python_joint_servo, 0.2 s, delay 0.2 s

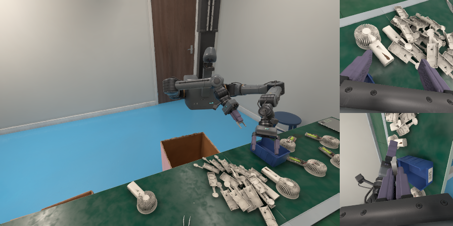R joints 119 13 -88 103 -68 -26 67, 557 99 947, 79 36 -50, -46 -20 -87, 8. L joints 113 41 -105 88 -45 -7 -62, 723 178 867, 73 -28 -62, -36 -93 0, 94. Torso joints 85. Base. Camera 1348 -307 1452, -87 1 -48, 2 100 -3
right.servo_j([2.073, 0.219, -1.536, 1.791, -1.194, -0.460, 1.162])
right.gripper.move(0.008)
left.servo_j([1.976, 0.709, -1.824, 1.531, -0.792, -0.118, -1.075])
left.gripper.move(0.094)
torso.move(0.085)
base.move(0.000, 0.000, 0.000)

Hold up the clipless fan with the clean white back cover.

right.servo_j([2.072, 0.224, -1.537, 1.793, -1.193, -0.460, 1.158])
right.gripper.move(0.006)
left.servo_j([1.975, 0.704, -1.824, 1.527, -0.791, -0.119, -1.073])
base.move(0.003, -0.019, 0.007)
